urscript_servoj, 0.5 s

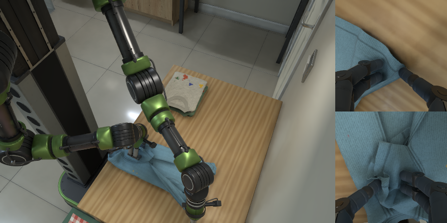R joints -33 -19 116 33 -74 122, 299 -10 804, 0 0 -100, -3 -100 0, 27, tips 0 -23 145, 12 22 147, -12 21 147. L joints -34 39 43 16 -59 144, 584 -130 802, -10 20 -97, 42 -88 -22, 24, tips 0 21 145, 12 -21 146, -12 -21 147. Torso joints 649. Base. Camera 642 -437 1805, -26 53 -81, 90 44 -1
servoj([-0.5806, -0.3327, 2.0249, 0.5765, -1.2953, 2.1288]) # right
rq_move(200) # right
set_thumb([0.000, -0.023, 0.145]) # right
set_index([0.012, 0.022, 0.147]) # right
set_middle([-0.012, 0.021, 0.147]) # right
servoj([-0.5926, 0.6724, 0.7591, 0.2764, -1.0342, 2.5115]) # left
rq_move(206) # left
set_thumb([0.000, 0.021, 0.145]) # left
set_index([0.012, -0.021, 0.146]) # left
set_middle([-0.012, -0.021, 0.147]) # left
set_torso([0.649])
set_base([0.000, 0.000, 0.0000])

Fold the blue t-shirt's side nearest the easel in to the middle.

servoj([-0.5779, -0.3325, 2.0317, 0.5785, -1.3019, 2.1304]) # right
rq_move(198) # right
set_middle([-0.012, 0.022, 0.147]) # right
servoj([-0.6198, 0.7378, 0.6430, 0.2133, -0.9395, 2.6817]) # left
rq_move(193) # left
set_thumb([0.000, 0.027, 0.147]) # left
set_index([0.012, -0.021, 0.147]) # left
set_torso([0.645])
